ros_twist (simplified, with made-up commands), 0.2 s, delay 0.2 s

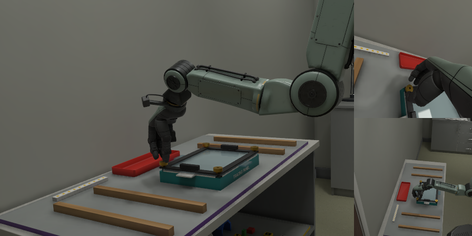R 580 -218 95, 0 1 -100, 58 -82 0, 30, tips 20 31 148, 31 81 150, 8 81 150, -13 48 79. Base. Camera 275 878 370, 22 -96 -15, -97 -22 -6

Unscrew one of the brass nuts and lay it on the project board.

twist: {linear: {x: 0.000, y: -0.001, z: 0.000}, angular: {x: 0.00, y: 0.00, z: -1.40}}
gripper: {position: 0.030}
thumb: {thumb_x: 0.000, thumb_y: 0.000, thumb_z: 0.000}
index: {index_x: 0.000, index_y: 0.000, index_z: 0.000}
middle: {middle_x: 0.000, middle_y: 0.000, middle_z: 0.000}
ring: {ring_x: 0.000, ring_y: 0.000, ring_z: 0.000}
cmd_vel: {linear: {x: 0.000, y: 0.000}, angular: {z: 0.00}}
